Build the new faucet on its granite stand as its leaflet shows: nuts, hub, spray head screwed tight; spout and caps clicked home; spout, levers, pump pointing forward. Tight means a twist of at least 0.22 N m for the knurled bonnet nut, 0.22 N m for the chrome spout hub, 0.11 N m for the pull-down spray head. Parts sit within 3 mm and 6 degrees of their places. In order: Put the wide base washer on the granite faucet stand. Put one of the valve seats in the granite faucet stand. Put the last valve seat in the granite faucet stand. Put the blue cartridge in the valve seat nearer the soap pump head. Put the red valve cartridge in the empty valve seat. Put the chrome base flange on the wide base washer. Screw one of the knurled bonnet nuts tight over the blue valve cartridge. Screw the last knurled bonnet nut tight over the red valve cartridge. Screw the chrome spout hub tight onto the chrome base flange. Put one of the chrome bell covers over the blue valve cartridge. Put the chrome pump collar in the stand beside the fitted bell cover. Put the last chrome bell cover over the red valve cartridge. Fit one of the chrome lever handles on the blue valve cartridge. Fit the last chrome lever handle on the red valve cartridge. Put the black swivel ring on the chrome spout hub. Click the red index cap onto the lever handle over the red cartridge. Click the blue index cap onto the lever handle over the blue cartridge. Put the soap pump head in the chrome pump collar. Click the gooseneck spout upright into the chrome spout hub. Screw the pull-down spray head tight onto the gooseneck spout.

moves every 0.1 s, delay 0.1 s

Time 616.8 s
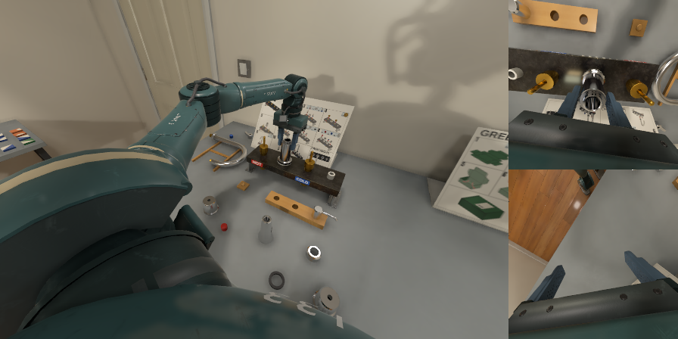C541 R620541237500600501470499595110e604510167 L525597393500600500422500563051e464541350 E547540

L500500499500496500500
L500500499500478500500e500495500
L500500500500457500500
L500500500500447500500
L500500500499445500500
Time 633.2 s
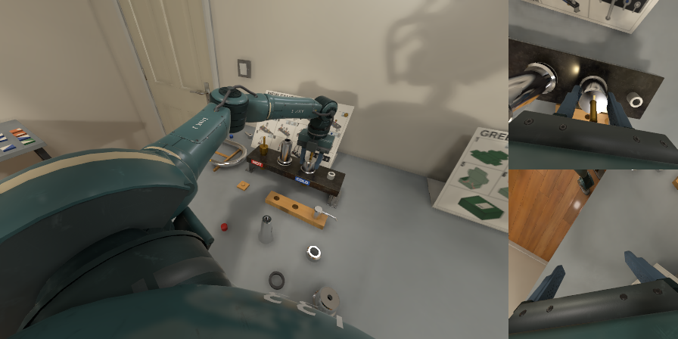C541 R620541237500600501470499595110e604510167 L547610380500600501585500447048e480543347 E547540

L500501500500500500500
hold
L500497500
L500486500
L500475498
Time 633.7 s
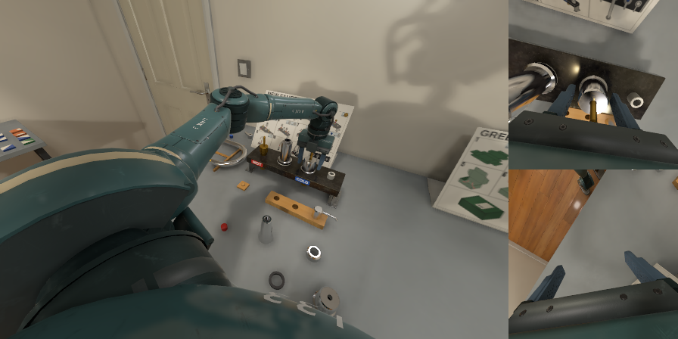C541 R620541237500600501470499595110e604510167 L547610380500600500585501447065e480543347 E547540

L499475489
L497483476500500500497
L495496462
L494507452
L493513446
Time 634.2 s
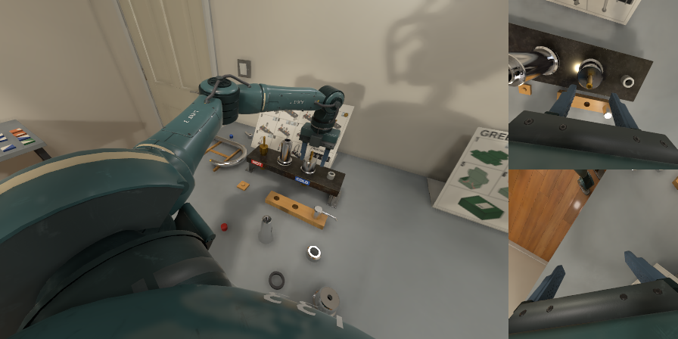C541 R620541237500600501470499595110e604510167 L546601370500600501585500448062e474538348 E547540

L493516445e488501502
L493518446e494501501
L494519446e500501500
L494519446
L494518447
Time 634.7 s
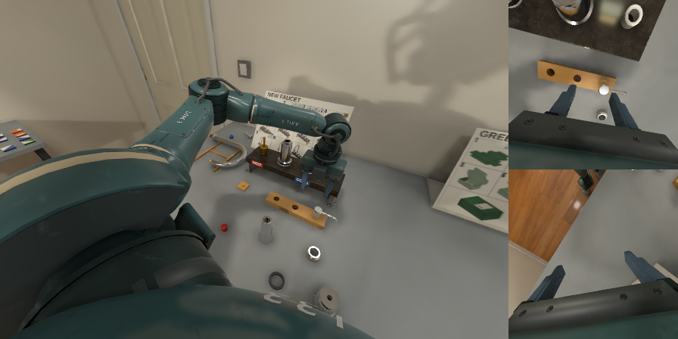C541 R620542237500600501470499595110e604510167 L542610342500600501585500448062e470539349 E547540

L493520447
L493522449
L494524453
L495526458
L497523472
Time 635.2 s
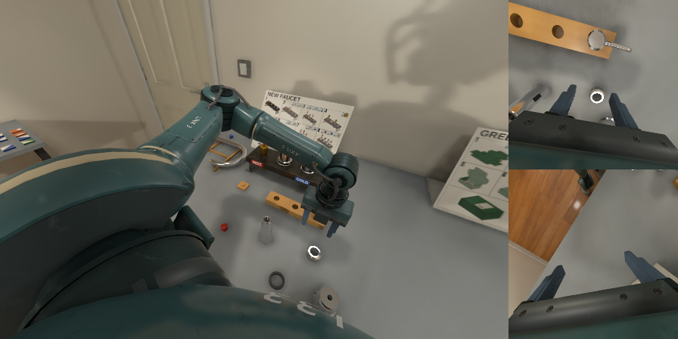C541 R620541237500600501470499595110e604510167 L539620315500600501585500448062e476543348 E547540

L498519485
L499513495
L500508499
L500504500
hold
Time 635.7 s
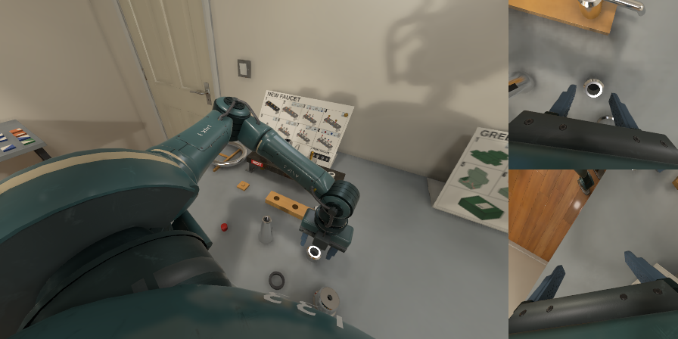C541 R620541237500600501470499595110e604510167 L538629307500600500585500448062e480549347 E547540

hold
hold
hold
L501509501500501500500
L501517501
L500518500
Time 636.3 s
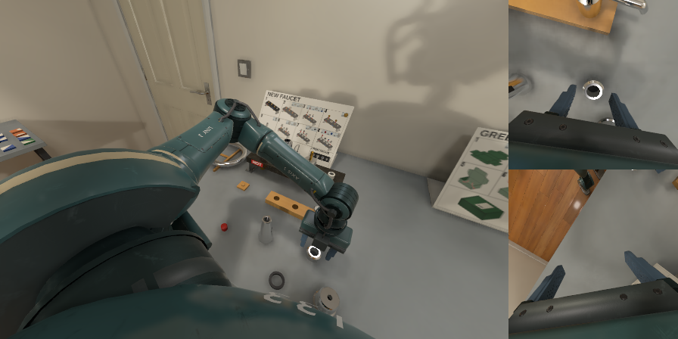C541 R620541237500600501470499595110e604510167 L538632307500600500585500447062e480549347 E547540

L500512500e503503499
L500507500
hold
hold
L500499500499500500492
